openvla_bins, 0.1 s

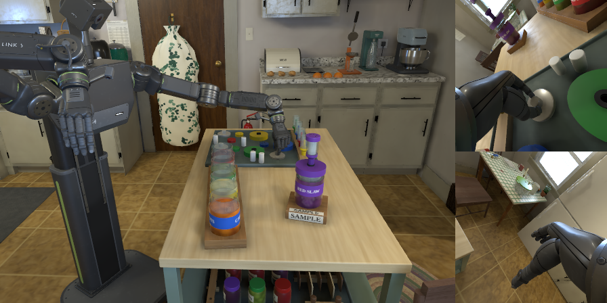R -306 -24 738, 3 92 39, 32 37 -87, 81, tips 13 -10 103, 18 89 104, 3 90 105, -11 90 102, -24 88 86. L 211 -3 1403, 3 92 39, -20 -38 90, 11, tips 13 -23 104, 13 -55 106, 5 -37 62, -8 -34 56, -18 -33 50. Base. Camera 1447, -2 -92 -39

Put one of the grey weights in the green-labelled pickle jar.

128 128 128 128 128 128 255 128 128 128 128 128 128 128 128 128 128 128 128 128 128 128 128 128 128 128 128 128 27 128 127 128 128 132 127 128 128 128 128 128 128 128 128 128 128 128 128
